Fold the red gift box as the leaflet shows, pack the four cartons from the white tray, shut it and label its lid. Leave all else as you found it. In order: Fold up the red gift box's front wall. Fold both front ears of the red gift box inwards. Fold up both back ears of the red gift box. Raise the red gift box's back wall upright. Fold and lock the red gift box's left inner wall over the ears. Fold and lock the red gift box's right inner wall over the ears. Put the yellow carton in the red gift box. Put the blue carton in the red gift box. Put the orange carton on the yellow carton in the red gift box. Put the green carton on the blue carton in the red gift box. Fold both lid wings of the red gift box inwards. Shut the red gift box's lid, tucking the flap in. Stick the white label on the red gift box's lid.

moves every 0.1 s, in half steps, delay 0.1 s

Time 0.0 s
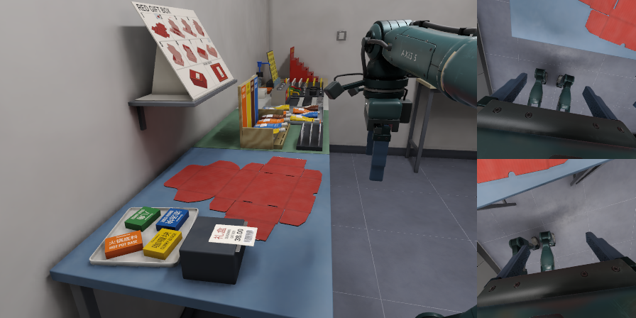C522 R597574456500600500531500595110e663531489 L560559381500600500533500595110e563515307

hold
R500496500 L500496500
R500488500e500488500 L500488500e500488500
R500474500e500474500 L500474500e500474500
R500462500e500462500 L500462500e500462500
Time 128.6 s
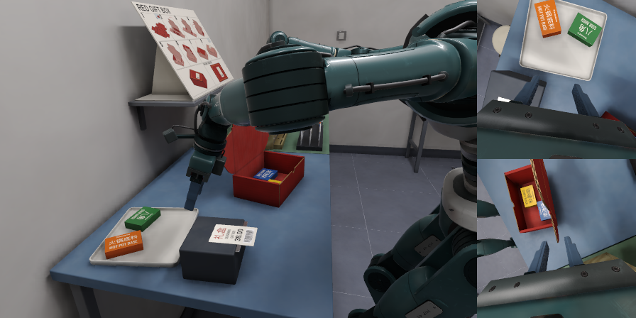C522 R522556507483594470412500548032e604526527 L466587403466594501507502600065e510514335

L383528469500462510500
L388542479500462510500e478522572
L397548488500464510500
L423542496500472507500
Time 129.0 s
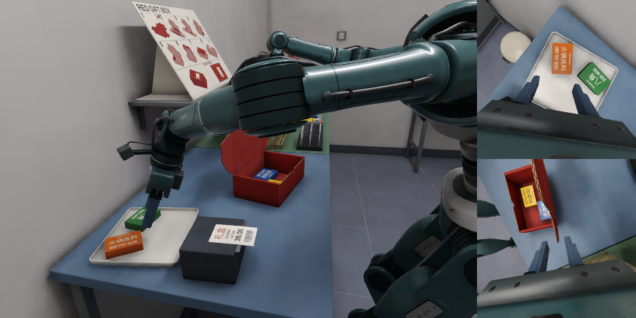C522 R522556507483594470412500548032e604526526 L441593396461592491479501598065e506518346

L451528501501482506500
L477514501
L493506503501498503500
hold
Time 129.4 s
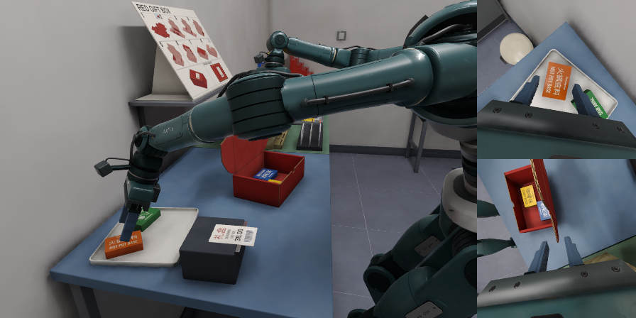C522 R522556507483594470412500548032e604526527 L429599395459590485465500594065e504523357

hold
L496516502
L492532502
L492540502
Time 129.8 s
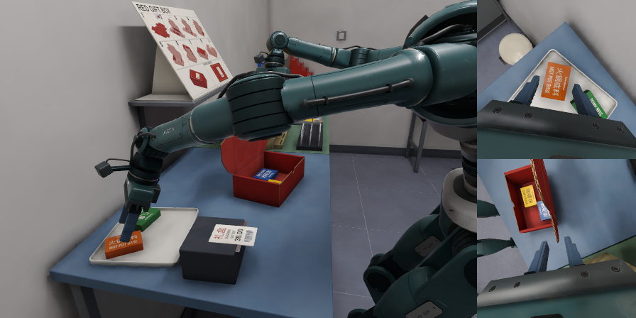C522 R522556507483594470412500548032e604526526 L429600396459590485465499594065e504524358

L494534501
L499524502
L500514500
hold
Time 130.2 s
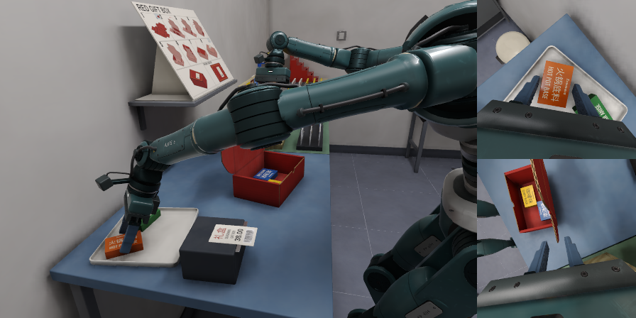C522 R522556507483594470412500548032e604526526 L427607396459590485465500594065e505528362

L500502500
L499500502500500500497
hold
L500500500500500500497
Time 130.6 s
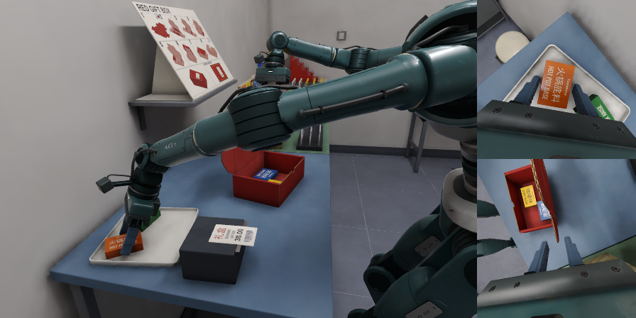C522 R522556507483594470412500548032e604526526 L427608396459590485465500594064e505529362

L500500500500500500497
L500500500500500500497
L500500500500500500497
L502500501500500500497
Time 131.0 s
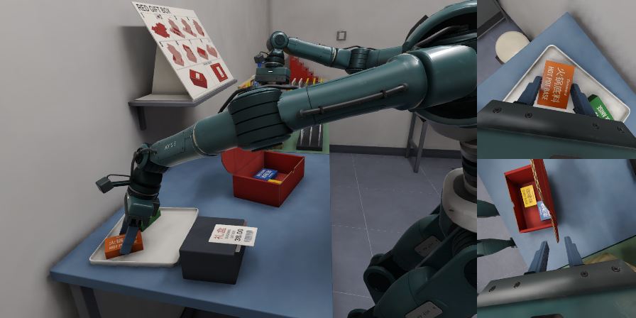C522 R522556507483594470412500548032e604526526 L427608396459590485465500594058e505529362

L500500500500500500497
L500500500500500500497
hold
L500500500500500500497
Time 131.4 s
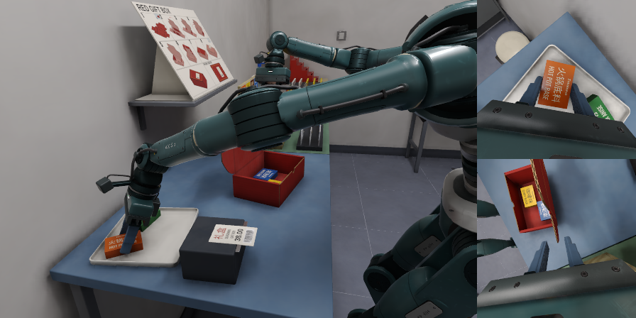C522 R522556507483594470412500548032e604526526 L427608396459590485465500594054e505529362

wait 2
L501478498
L506454499500502500500
L522424500500512500500e497450447
L545414504500524500500e505440421
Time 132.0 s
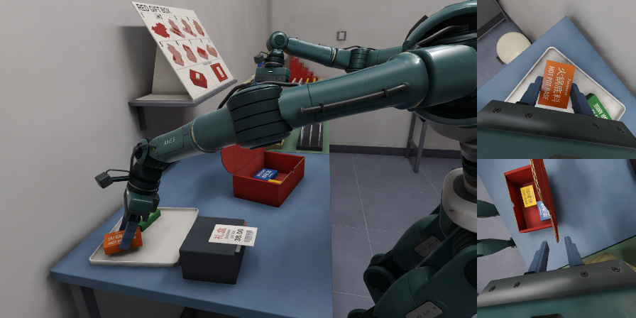C522 R522556507483594470412500548032e604526526 L428604396459590485465500594053e505526360

L570422507500540500500e516448402
L593446510500552500500e527462400
L605466516498558499500
L610478524500560500500
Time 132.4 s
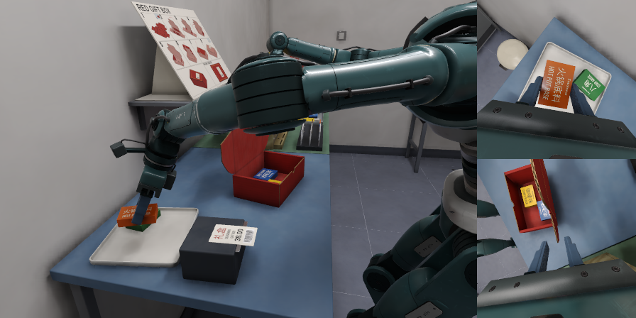C522 R522557507484594470412500548032e604526526 L441589397456590496491500600053e508516341

L611492530499560497500
L608492533499558497500
L610494534500550500500
L611494537500540500500
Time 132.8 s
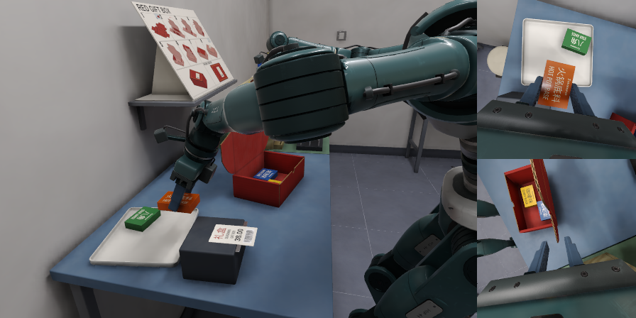C522 R522556507483594470412500548032e604525526 L464585403459590514533500595053e514514328

L607494542500524500500
L600496552e483496525
L593498566
L581498577
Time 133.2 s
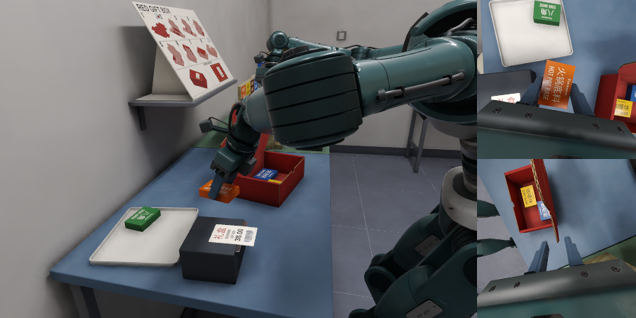C522 R522556507483594470412500548032e604525526 L487584411462590522550500587053e514514327

L570502589501500498500
L563504596e462508609
L558504600e468502621
L556504599
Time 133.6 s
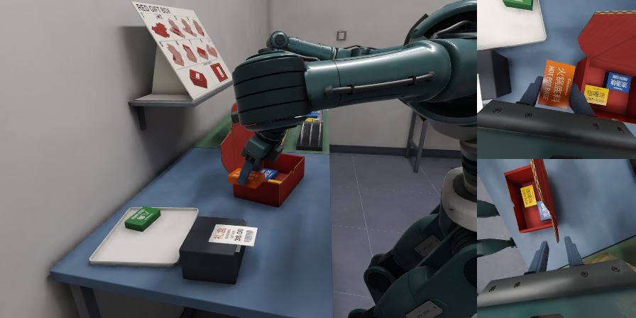C522 R522556507483594470412500548032e604526526 L502584429462590522550500587053e506515346

L554510595
L551516588
L538524565
L522522539
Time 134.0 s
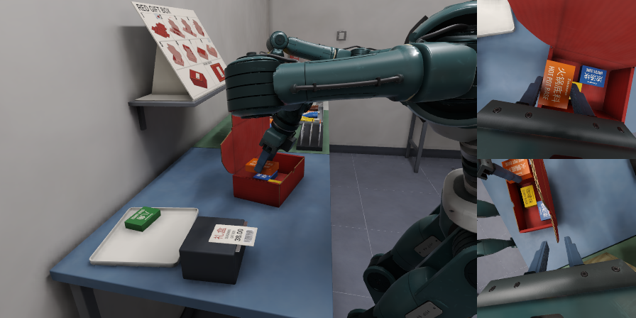C522 R522556507483594470412500548032e604526526 L514586448462590522550500587053e503518371

L509514516
hold
L500502500
hold
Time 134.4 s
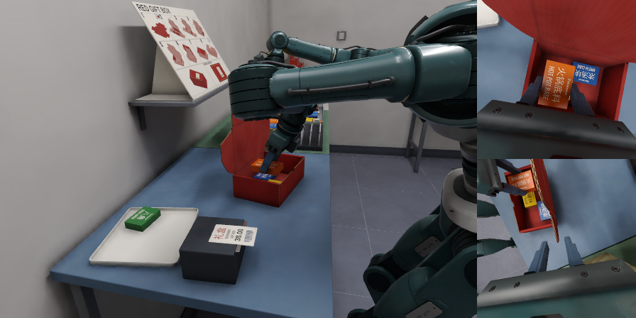C522 R522556507483594470412500548032e604526526 L517589454462590522550500587053e504521377

L500504500
L498520499
L499540497e504516505
L501550498e504520505
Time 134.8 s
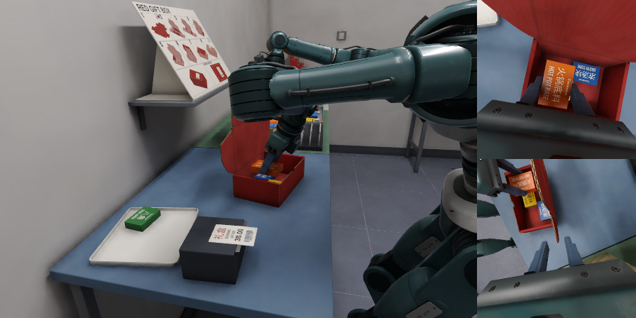C522 R522556507483594470412500548032e604526526 L516591454462590522550500587053e504522377

L500550500e505524506
L500542500e505524506
L500530500
L500518500
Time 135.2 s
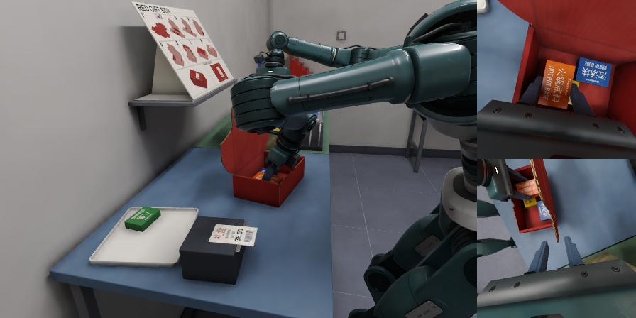C522 R522556507483594470412500548032e604526526 L516601454462590522550500587053e505527378

L500510500500500500510
hold
hold
hold
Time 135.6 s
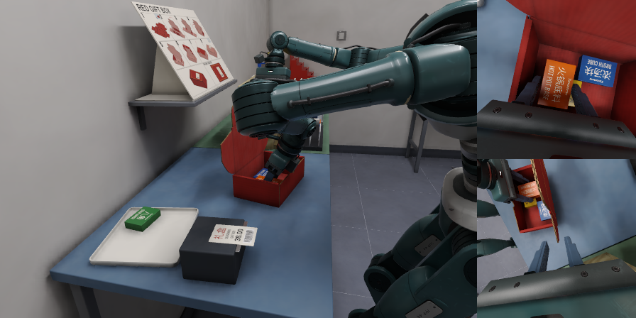C522 R522556507483594470412500548032e604526526 L517604454462590522550500587063e506528378

hold
hold
L501470503
L502438504
L503406499e491448492
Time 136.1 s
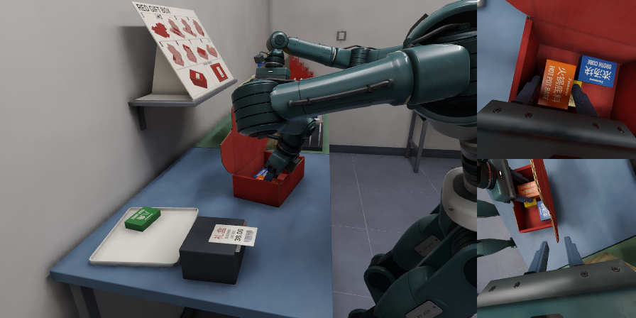C522 R522556507483594470412500548032e604526526 L517602454462590522550500587063e506528378

L499396487e490440479
L477416455e490448440
L452452421e494464399
L437484401500498500500e503480379
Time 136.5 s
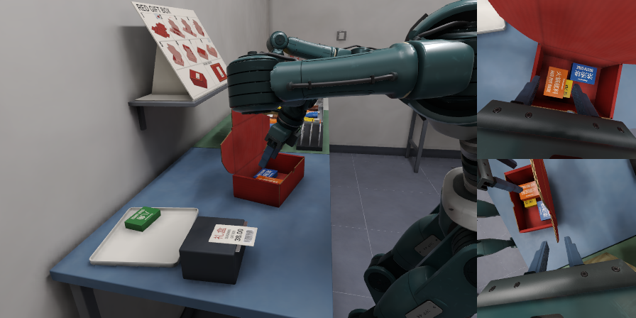C522 R522556507483594470412500548032e604526526 L515583450462590522550500587063e503517372

L432504398500496500525e514492376
L431512399500496500500
L428514400498496499500
L417516412498494499500
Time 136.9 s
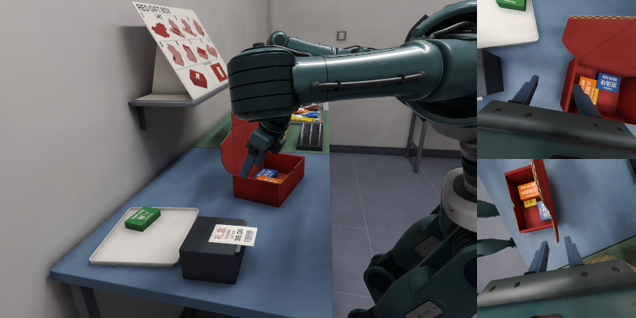C522 R522556507483594470412500548032e604526526 L501582430462590522548499587073e506514346

L404516432499494502500
L391516464499494502500e508494481
L382516495500494500500
L379514517500494500500
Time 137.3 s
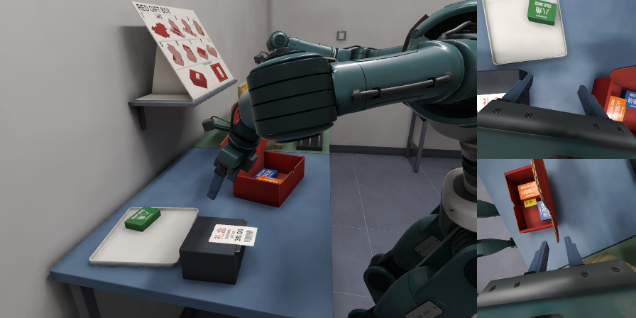C522 R522556507483594470412500548032e604526526 L482585415461590520545500589088e511514333

L384518525500494500500
L383520526500494500500
L384526520500494500500
L388536511499494502500
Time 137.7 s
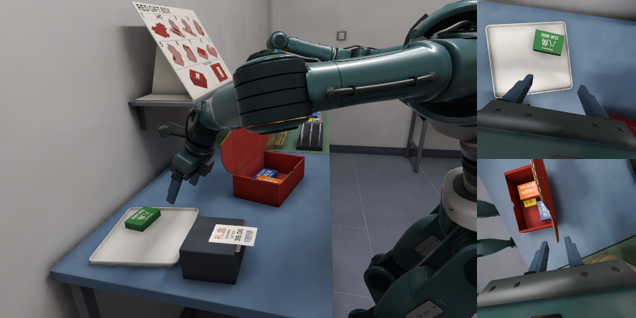C522 R522556507483594470412500548032e604526526 L457589420461590518541499591088e507516344

L398544503499494502500e487526576
L422538500
L450524499502498501500
L477512501
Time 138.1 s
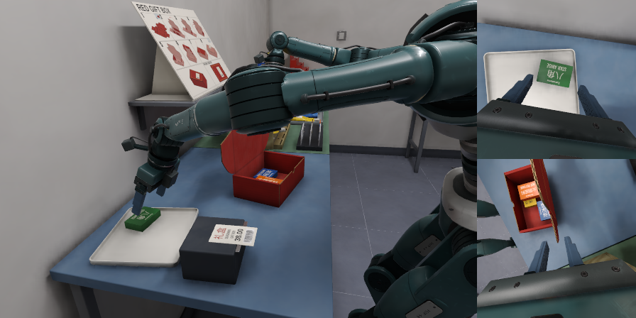C522 R522556507483594470412500548032e604526526 L435596421460590516538500593088e504521358

L494504501
hold
hold
L503518499498500496500
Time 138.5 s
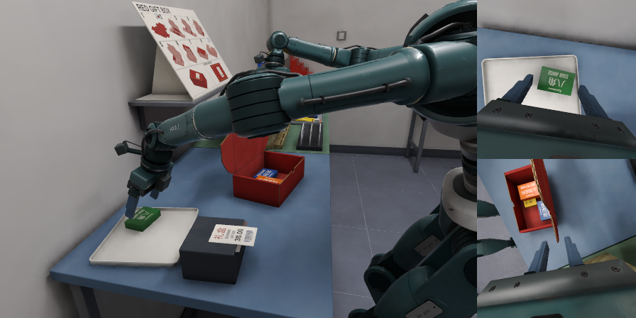C522 R522556507483594470412500548032e604526526 L432598421459590517537499593088e504523361

L506536499497502493500
L506542502
L500536500
L499524502
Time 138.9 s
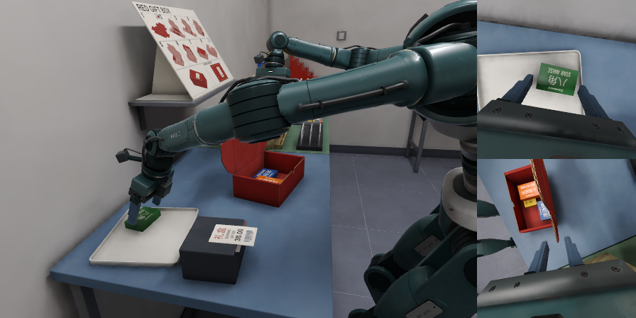C522 R522556507483594470412500548032e604526526 L433604421462591516538499592088e505526363

L499516502498500499500
hold
hold
hold
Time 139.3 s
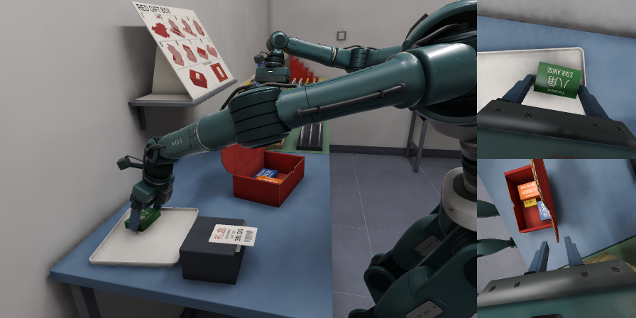C522 R522556507483594470412500548032e604526526 L433608421463591516538500592088e505529365

L501500498500500500497
hold
L500500500500500500497
L500500500500500500497
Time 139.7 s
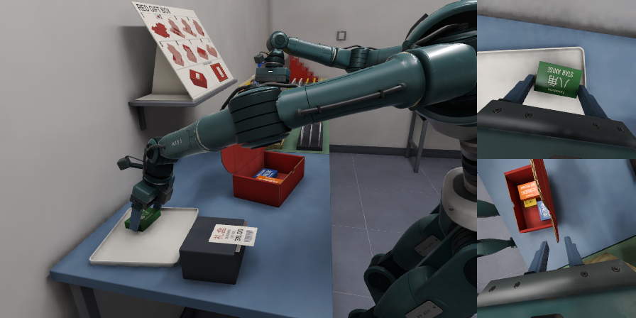C522 R522556507483594470412500548032e604526526 L433608421463591516538500592084e505529365

L500500500500500500497
L500500500500500500497
L500500500500500500497
L500500500500500500497
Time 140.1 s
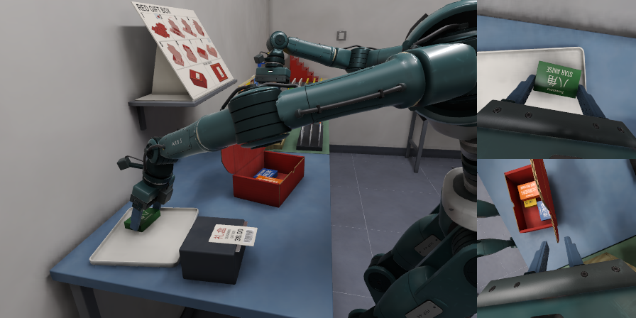C522 R522556507483594470412500548032e604526526 L433608421463591516538500592079e505529365

hold
L500500500500500500497
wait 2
L500478500
L506454499500500500497
L528426502
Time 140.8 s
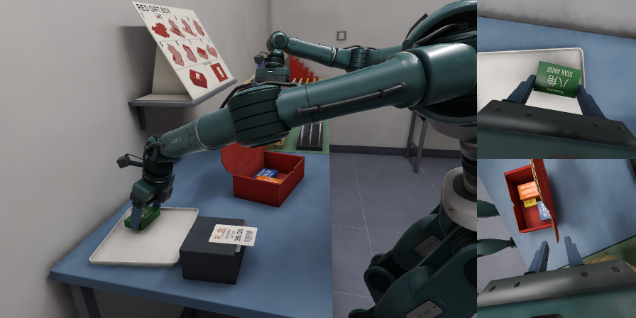C522 R522556507483594470412500548032e604526526 L433605421463591516538500592079e505528365

L555416504500502500500e499442441
L584428504500504500500e505444433
L605450499500506500500
L614472489500506500500
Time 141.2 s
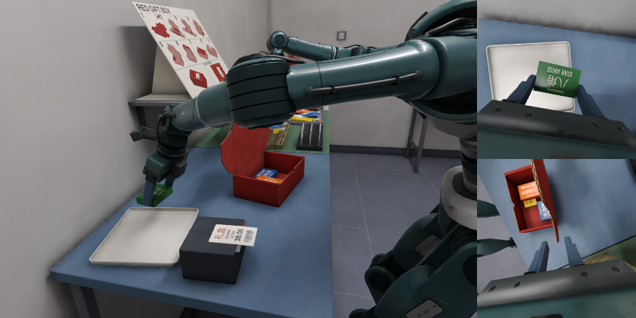C522 R522556507483594470412500548032e604525526 L447590421462591516540500592078e505517353

L617478481501506498500
L619486475501506498500
L620488477e520490446
L617492492500504500500
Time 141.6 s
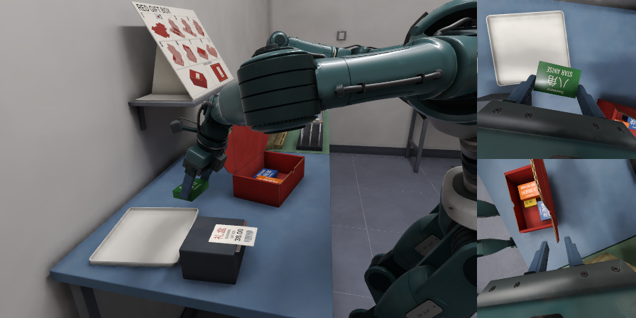C522 R522556507483594470412500548032e604525526 L471585417463591519544499590078e509514338

L614492515498506499500
L599496550498506499500
L582500582501506498500
L565502603501506498500e467502608
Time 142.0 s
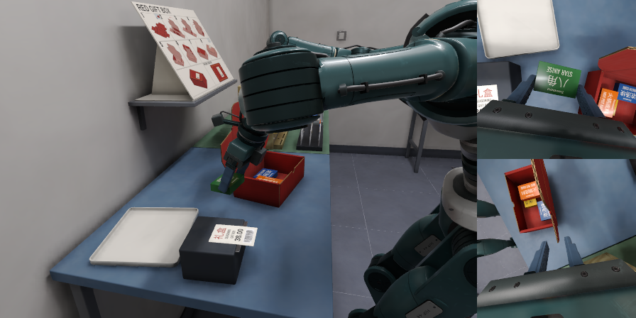C522 R522556507483594470412500548032e604526526 L493584423464591519547500588078e509514337

L555502608500506500500e473502617
L550502612500504500500e481502623
L551504610
L551504610
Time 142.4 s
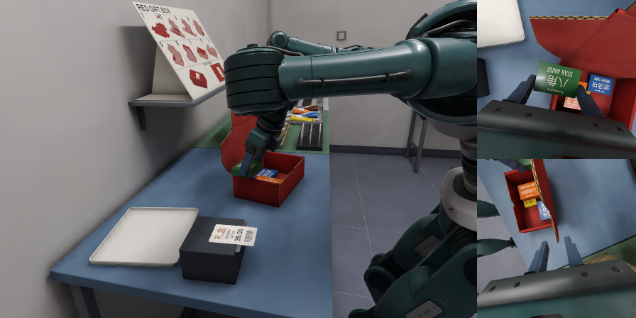C522 R522556507483594470412500548032e604525526 L505584445465591520550500587078e503515361

L551504610
L550508607e521514614
L548514600e528514604
L536522571e526514576
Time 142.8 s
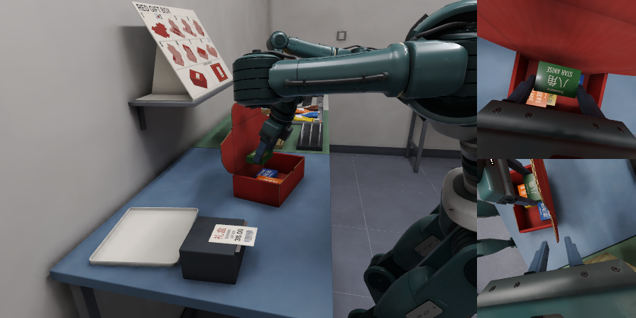C522 R522556507483594470412500548032e604526526 L515586468465591520550500587078e506518386

L522524542
L509516516
hold
hold
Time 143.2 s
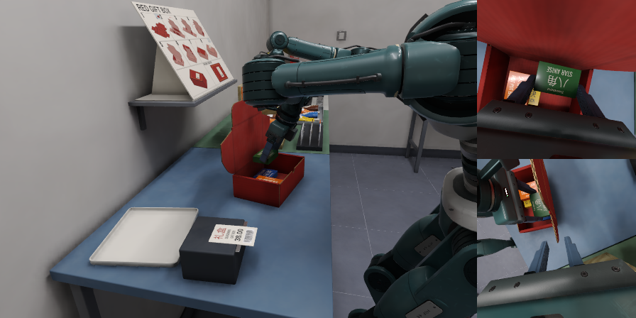C522 R522556507483594470412500548032e604526526 L520590476465591520550500587078e510520398

L498500499
hold
hold
L500520500
L499538502
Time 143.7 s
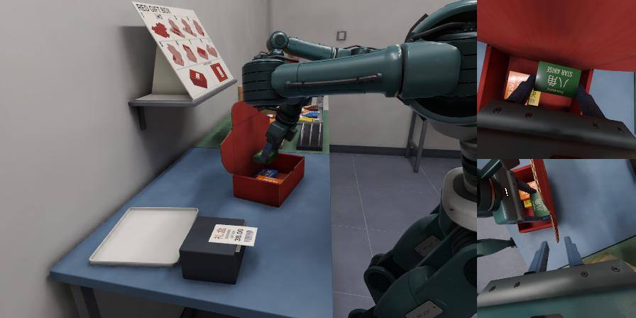C522 R522556507483594470412500548032e604526526 L519590476465591521550500587078e510521397

L499548502
L497546501
L501540498
L501528498
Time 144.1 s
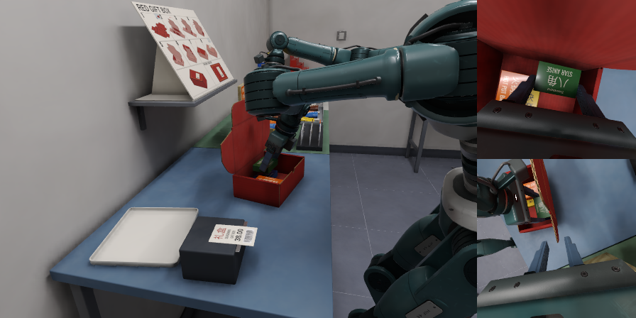C522 R522556507483594470412500548032e604526526 L519599476465591521550500587078e511526398

L500518500
L500510500500502500508
L500504500
L500502500500500500500
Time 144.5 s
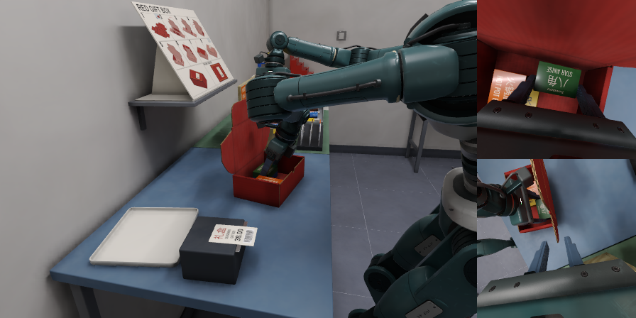C522 R522556507483594470412500548032e604526526 L519603476465591521550500587082e512529398

hold
hold
hold
L500470500e496478502
L501440498500500500460e491460496
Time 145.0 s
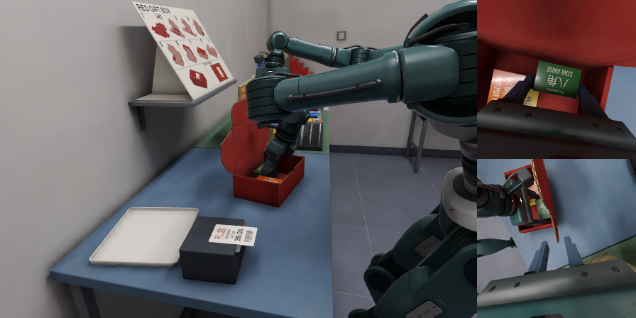C522 R522556507483594470412500548032e604526526 L519603476465591521550500587086e512529398

L504414491500500500460e486450485
L504408476500500500460e481448470
L491414453500506500460
L474430431500514500500
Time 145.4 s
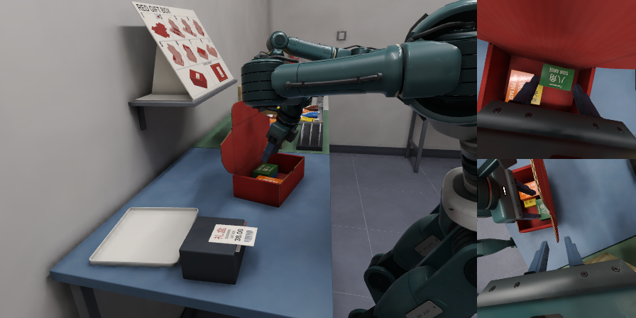C522 R522556507483594470412500548032e604526526 L520587473465591521550499586063e509519395

L462444418503538499500
L458450413504564501500
L457454410503576502500e496470332
L458454413503578502500e514474338
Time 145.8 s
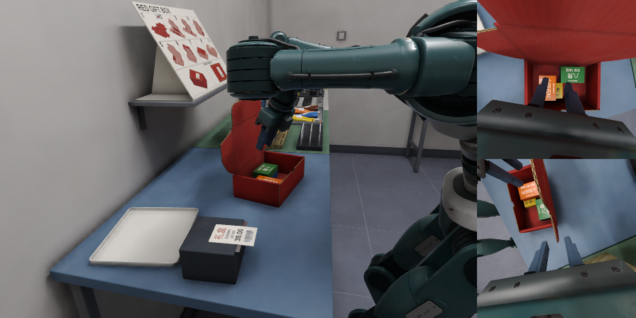C522 R522556507483594470412500548032e604526526 L513574457472591532571498570032e503512370

L459456419503576502500e527486358
L459458421504572501500e534496383
L454460432503568502500e532496410
L445464443503568502500
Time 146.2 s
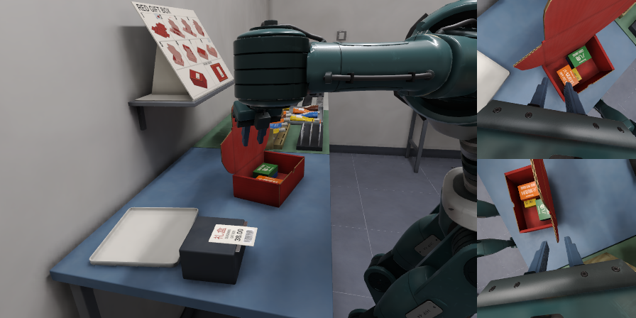C522 R522556507483594470412500548032e604525526 L505565440492589545597497523032e508508340

L434468462503570502500
L419480491504572501500
L419494515504568501500
L442510521503552502500
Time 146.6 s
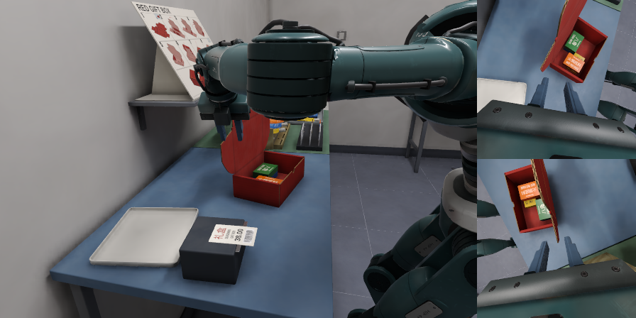C522 R522556506483594470412500548032e604526526 L490558432514587547597498474032e510509336

L470514516503532502500
L488510507
hold
L500502500499500502500
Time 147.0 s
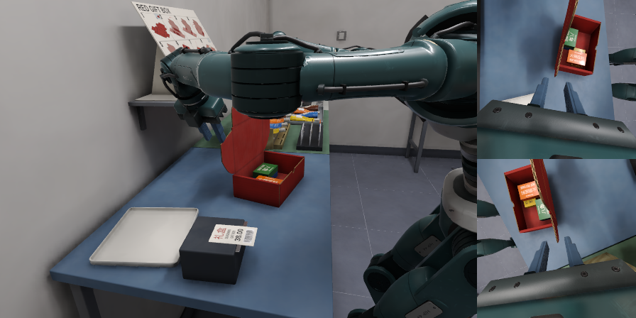C522 R522556507483594470412500548032e604526526 L482560435526586544587500450032e506512346

hold
R497512498501500498494 L503510507500500500494
R491542492501502498500 L510536521
R489568485498502499494 L516558533498498499500e494512523
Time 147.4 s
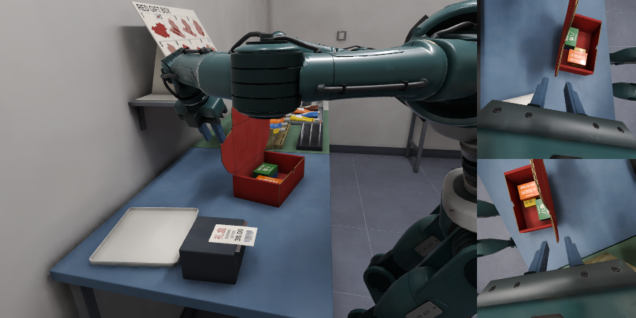C522 R521557507484594470412500548027e603526526 L482560436525586544587500450030e506512347

R490570483498502499500 L518562534498498499494
R491552484500500500494 L514548526
R495526489 L507526512500500500494
R498508499502500501497
